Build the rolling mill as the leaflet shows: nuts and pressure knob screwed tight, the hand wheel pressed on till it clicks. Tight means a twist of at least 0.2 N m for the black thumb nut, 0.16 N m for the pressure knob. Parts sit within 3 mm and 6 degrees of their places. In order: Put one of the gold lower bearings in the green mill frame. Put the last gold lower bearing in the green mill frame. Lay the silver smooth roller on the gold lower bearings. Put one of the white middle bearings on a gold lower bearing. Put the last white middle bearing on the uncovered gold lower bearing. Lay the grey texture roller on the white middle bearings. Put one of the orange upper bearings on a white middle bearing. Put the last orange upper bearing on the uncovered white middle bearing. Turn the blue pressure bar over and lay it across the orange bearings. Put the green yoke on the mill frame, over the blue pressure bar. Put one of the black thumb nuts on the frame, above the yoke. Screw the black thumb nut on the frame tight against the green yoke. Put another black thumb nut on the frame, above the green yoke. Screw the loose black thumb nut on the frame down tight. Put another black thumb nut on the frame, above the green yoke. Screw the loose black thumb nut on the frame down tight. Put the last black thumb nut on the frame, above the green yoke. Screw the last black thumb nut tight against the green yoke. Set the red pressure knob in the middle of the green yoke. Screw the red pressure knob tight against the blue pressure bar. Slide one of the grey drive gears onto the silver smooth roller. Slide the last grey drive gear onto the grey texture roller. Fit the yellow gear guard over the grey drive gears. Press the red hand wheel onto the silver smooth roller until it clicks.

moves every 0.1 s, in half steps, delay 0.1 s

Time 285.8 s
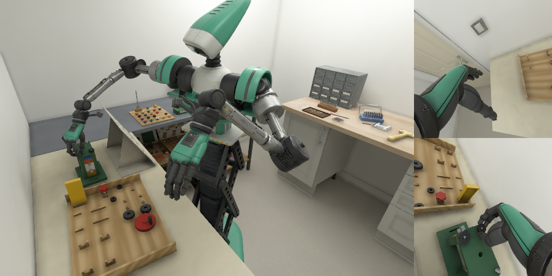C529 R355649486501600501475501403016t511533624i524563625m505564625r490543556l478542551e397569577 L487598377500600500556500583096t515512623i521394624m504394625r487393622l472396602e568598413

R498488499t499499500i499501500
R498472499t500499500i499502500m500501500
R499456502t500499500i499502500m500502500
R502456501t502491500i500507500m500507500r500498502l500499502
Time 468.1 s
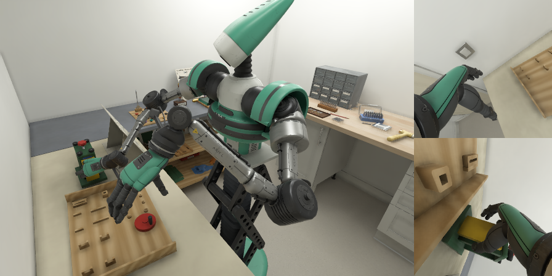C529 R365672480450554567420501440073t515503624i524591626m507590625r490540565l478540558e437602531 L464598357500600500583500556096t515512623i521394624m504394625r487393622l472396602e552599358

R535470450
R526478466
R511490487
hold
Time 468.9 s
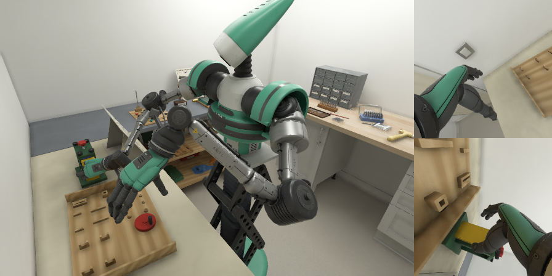C529 R371666471450554567420501440073t515503624i524591626m506590625r490541566l479539559e436602528 L464598357500600500583500556096t515512623i521394624m504394625r487393622l472396602e552599358

Lr500502500
Li501500500m501500500r500520501l501508504
Li502500500m502500500r501551487l503537506
R500500500 Li502500500r502562457l507561486
Lr502541448l506552460
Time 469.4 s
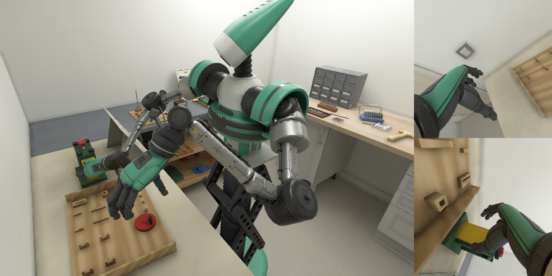C529 R371666471450554567420501440073t515503624i524591626m506590625r490541566l479539559e436602528 L464598357500600500583500556096t515512623i523395624m505394625r488433616l474422609e552599358

Ll504525456
Ll500503475
Ll501500492
R502492502498500498500 L498504506t500498501i500502501m500503500r500500497l501500495
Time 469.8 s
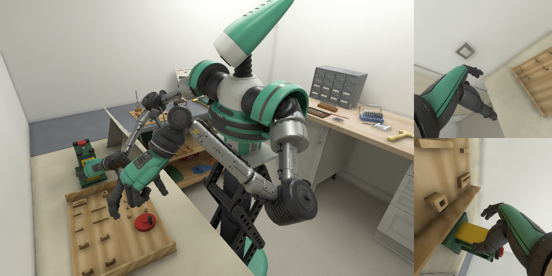C529 R371667471450554567420501440073t515503624i524591626m506590625r490541566l479539559e436602528 L464598357500600500583500556096t515512623i523394624m506394625r490460569l478461564e552599358

R504454508487500491500e494468538 L488532529496508498500t500496501i500504501m500502500r500500497
R507410516475500482500e494444570 L478564557492516496500t500488503i500508502m500506501r500500497
R509386523467500476500e501434586 L476578573490518495500t500498501i501501500m500501500r500500499l500500499
R511384525466498474500e507436581 L473580577488518495500t500502500i501497500
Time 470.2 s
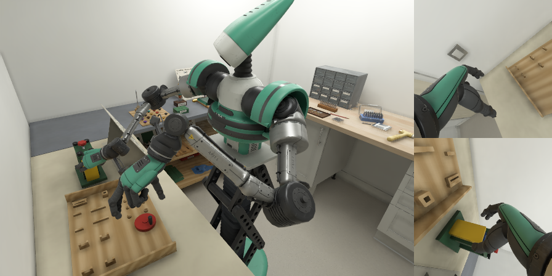C529 R372655473455566560420501439073t515503624i524591626m506590625r490541566l479539560e435597535 L461607364502600496587500549091t515505625i523401626m506398626r490460566l479461560e552601360

R509384525466498474500 L471584578488520495500
R509384523468500474500 L471590578488520495500i500499500
R509384521468500474500 L471590578488520495500t500501500
R509384521468498474500 L471588576488520497500
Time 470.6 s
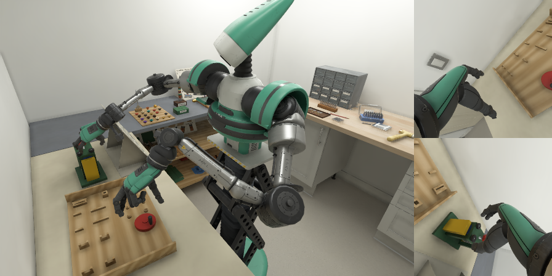C529 R375632477468585542421501438073t515503624i524591626m506590625r490541566l479539560e438584551 L456625380505599487593500537096t515509624i524397625m506397625r490460566l479461560e549608364

R509382525466498474500 L471584576488520497500
R508382527464500472500 L473584579490520497500
R512384531464500472500 L473586581488520497500
R518394537462498472500 L471590580488520499500
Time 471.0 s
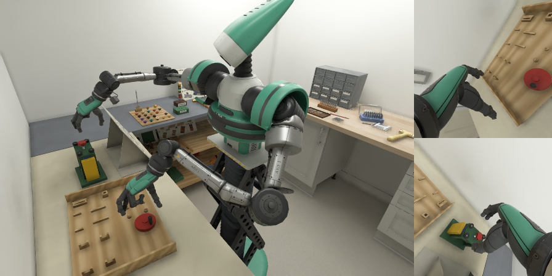C529 R377609481485597519422501438073t515503624i524591626m506590625r490541566l479539560e443575561 L450643396505598479597500523096t515510624i524397625m506397625r490460566l479461560e544616371

R527426552466498474500 L473588579488520499500
R534460564469498476500 L475582575488520499500
R545484579471498476500 L476580573490520499500
R553496589470498474500 L478574567490518501500e474516536
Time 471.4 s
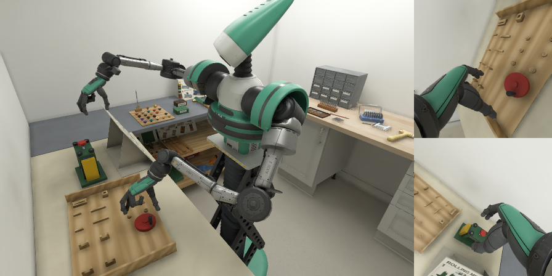C529 R384596492503600497423500436073t515503624i524591626m506590625r490541566l479539560e452569571 L444661412503595470600500508096t515510624i524397625m506397625r490460566l479461560e538622380

R558500598468500472500e601464560 L485546541494510502500
R556500594468500474500e595476548 L493516514498504502500
R536500560477500483500e560494528 L500502500
R515500523e523496509 L500500498
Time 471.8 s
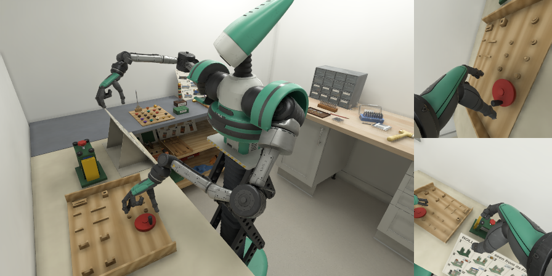C529 R396596510520595475423500437073t515503624i524591626m506590625r490541566l479539560e472562583 L441669420500594466600501501096t515510624i524397625m506397625r490460566l479461560e534624385

hold
R498502500
hold
hold
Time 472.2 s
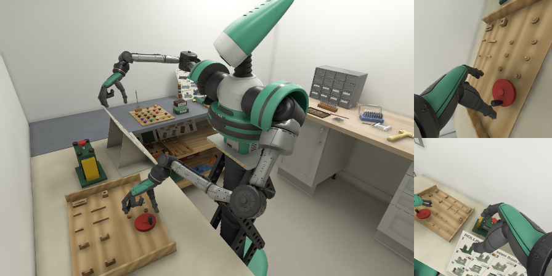C529 R396596511522594474423500436073t515503624i524591626m506590625r490541566l479539560e475562584 L441669419500594466600501501096t515510624i524397625m506397625r490460566l479461560e534624385

hold
hold
L502498498
hold
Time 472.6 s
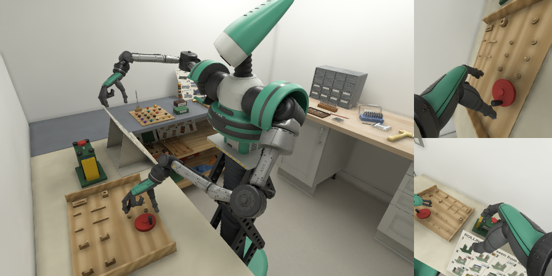C529 R397596511522594474423500436073t515503624i524591626m506590625r490541566l479539560e475562584 L442669420500594466600501501096t515510624i524397625m506397625r490460566l479461560e534624385

hold
hold
hold
L502514504500498498500
L502530506502498496500
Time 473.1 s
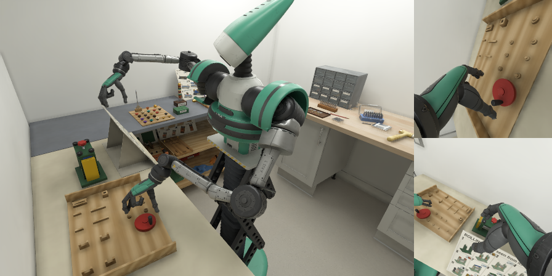C529 R396596511522594474423500436073t515503624i524591626m506590625r490541566l479539560e475562584 L442669419500594466600501501096t515510624i524397625m506397625r490460566l479461560e534624385

L502540506502498498500
L502542502
L502544500
L500542500
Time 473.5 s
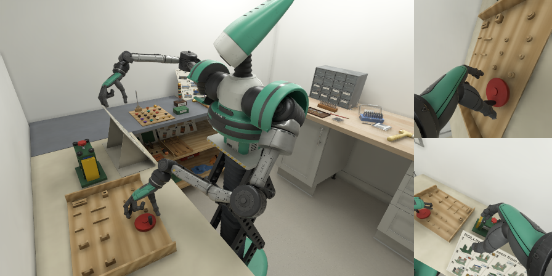C529 R396596511522594474423500436073t515503624i524591626m506590625r490541566l479539560e475562584 L442676420502594467600499503096t515510624i524397625m506397625r490460566l479461560e535626387

L500534500
L500526500
L500514500
hold
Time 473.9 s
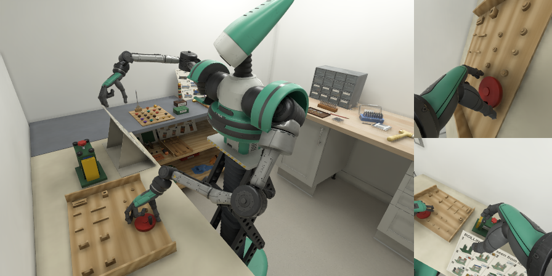C529 R396596511522594474423500436073t515503624i524591626m506590625r490541566l479539560e475562584 L442684420502594467600499503096t515510624i524397625m506397625r490460566l479461560e536628389

hold
Lt500496501i500502500m500503500
Lt500494501i500504500m500505500
Li500504500m500505500
Lt500497500i500505500m500505500
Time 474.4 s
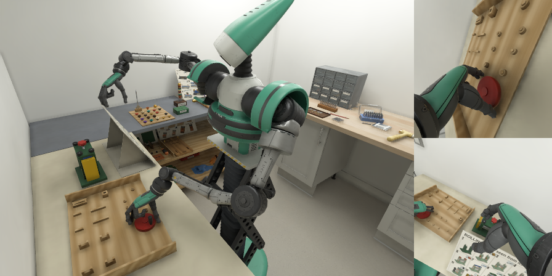C529 R396596511522594474423500436073t515503624i524591626m506590625r490541566l479539560e475562584 L442685420501594467600499503092t515507624i524400626m506400625r490460566l479461560e536628389

Li500505500m501505500
Lt500503500i500505500m501505500
Lt500504499i500504500m500505500
Li500504500m500505500
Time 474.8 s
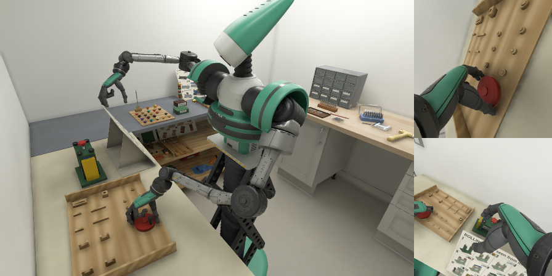C529 R396596511522594474423500436073t515503624i524591626m506590625r490541566l479539560e475562584 L442685420501594467600499503083t515504625i524406625m507406625r490460566l479461560e536628389

Li500499500m500505500
Lm500505500
Lt500499500i499500500m499500500
Lt500484503i499508501m500506500r500499499l500500499
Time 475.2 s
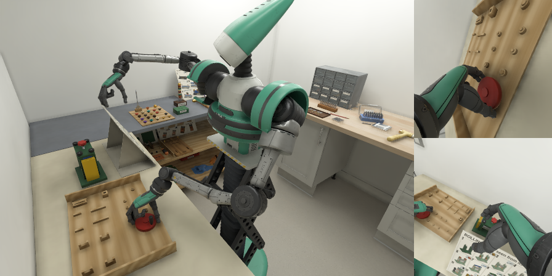C529 R396596511522594474423500436073t515503624i524591626m506590625r490541566l479539560e475562584 L442685420502594467600499503084t515508624i524407626m506411625r490460566l479461560e536628389

Lt501469503i499516500m500512498r500500497l501500497
Lt501459500i499519499m500519496
Li499518499r500500497l501499497
Lt502461499i499518499m499520496r500500497l501500497
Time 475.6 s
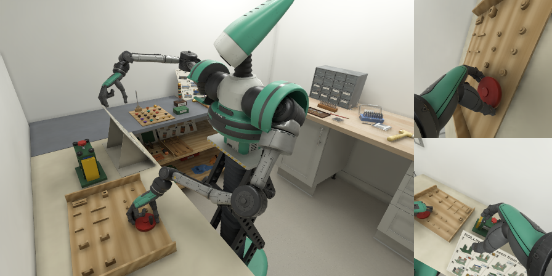C529 R397596511522594474423500436073t515503624i524591626m506590625r490541566l479539560e475562584 L442684420502594467600499503077t515503625i523411626m506412625r490460563l479461557e536628389

Ll500500498
Lr500500497l500500498
hold
Lm500519497r500499497l500499498
L500498500
L500492500
L500480500t502462499r500499499l500499498
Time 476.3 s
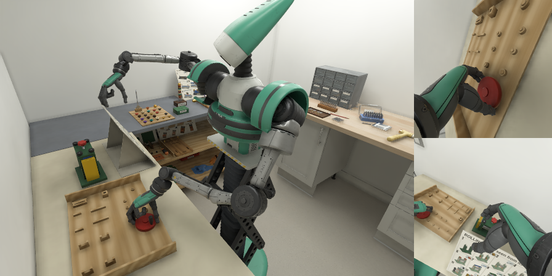C529 R396596511522594474423500436073t515503624i524591626m506590625r490541566l479539560e475562584 L442684420502594467600499503076t515503625i523411626m506412625r490460558l478460553e536628389

L500456500
L500440500
L500454500r500499499e493486488
hold
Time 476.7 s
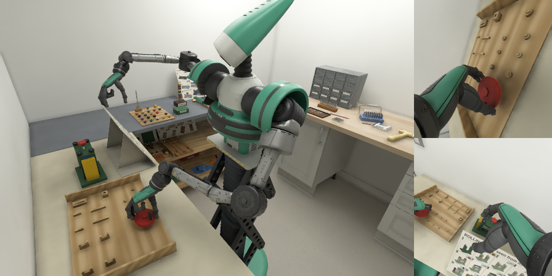C529 R396596511522594474423500436073t515503624i524591626m506590625r490541566l479539560e475562584 L442677420501594467600500503076t515503625i523411626m506412625r490459557l478459551e535627388

hold
L500500500
hold
hold
L513464477500498500500
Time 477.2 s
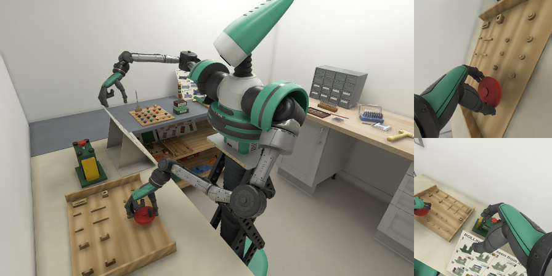C529 R396596511522594474423500436073t515503624i524591626m506590625r490541566l479539560e475561584 L442675420501594467600499503076t515503625i523411626m506412625r490458556l478459551e535625387

L525432451500496500500
L532416440500494500500
R502498498 L534416440500494498500
L534410438500494498500
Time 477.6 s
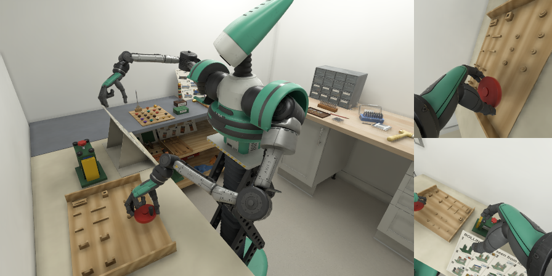C529 R396596511522594473423500436073t515503624i524591626m506590625r490541566l479539560e475561584 L446664413502594467600500505076t516503625i523411626m506412625r490458556l478459551e539623381

L534406434500494498500e525462451
L534408436500492498500e525460451
L534410436500492500500
L534412438500494500500
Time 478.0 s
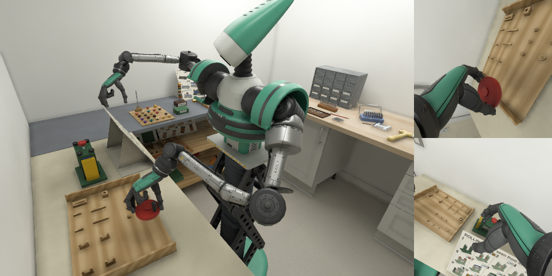C529 R396596511522594474423500436073t515503624i524591626m506590625r490541566l479539560e475561584 L453645400504594467600499510076t516503625i523411626m506412625r490458556l478459551e545616371

L534410438500494498500t500463499r499499499l500499500
L534408436500494498500
L534406434500494500500
L534410436500494500500
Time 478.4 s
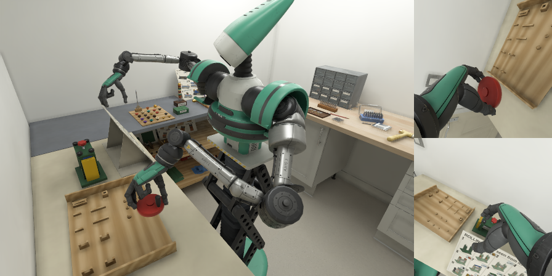C529 R397596511522594474423500436073t515503624i524591626m506590625r490541566l479539560e475561584 L460627386505594468599499514076t515503625i523411626m506412625r490457556l478458551e550608364

L532414440500494498500
L532416442500494498500
L529422448500494500500
L518450467500496500500
